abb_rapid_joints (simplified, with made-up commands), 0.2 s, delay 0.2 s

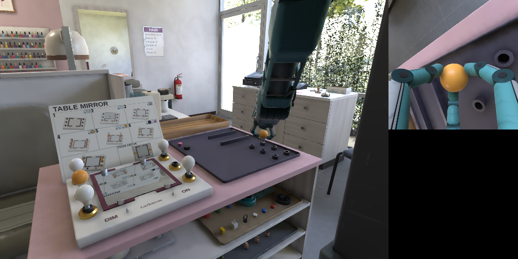R joints 41 34 44 -73 -14 -98, 551 -459 65, 38 -43 -82, -40 72 -56, 37, tips 0 -26 152, 24 14 152, -23 14 152. Torso joints 790. Base. Camera -177 359 427, 82 -48 -30, -51 -86 -2
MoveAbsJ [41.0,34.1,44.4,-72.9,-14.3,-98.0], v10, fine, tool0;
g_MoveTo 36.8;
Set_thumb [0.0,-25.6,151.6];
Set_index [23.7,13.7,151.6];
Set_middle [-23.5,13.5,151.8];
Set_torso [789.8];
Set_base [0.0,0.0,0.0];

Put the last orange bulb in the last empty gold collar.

MoveAbsJ [39.1,26.3,68.4,-34.3,-24.2,-138.5], v800, fine, tool0;
g_MoveTo 21.7;
Set_thumb [0.0,-14.3,147.2];
Set_index [8.1,4.5,144.7];
Set_middle [-7.7,4.4,144.8];
